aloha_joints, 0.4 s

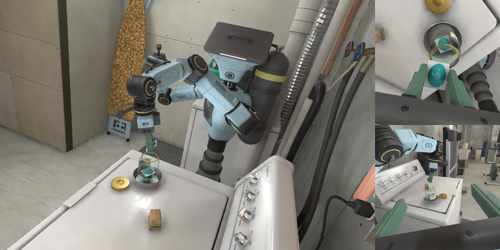R joints 52 33 -10 122 -80 68 -18, 394 -98 1240, 23 97 -7, 96 -21 19, 110. L joints 128 -19 123 81 -139 -89 127, 446 364 1088, -22 3 -97, -11 -99 0, 35. Torso joints 238. Camera 556 1052 1515, -29 -86 -43, -96 23 18
[2.240, -0.339, 2.140, 1.408, -2.429, -1.555, 2.211, 0.32, 0.913, 0.572, -0.167, 2.130, -1.394, 1.179, -0.321, 1.00, 0.238]

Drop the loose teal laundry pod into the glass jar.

[2.254, -0.365, 2.171, 1.427, -2.464, -1.571, 2.263, 0.32, 0.913, 0.573, -0.167, 2.130, -1.394, 1.178, -0.321, 1.00, 0.238]
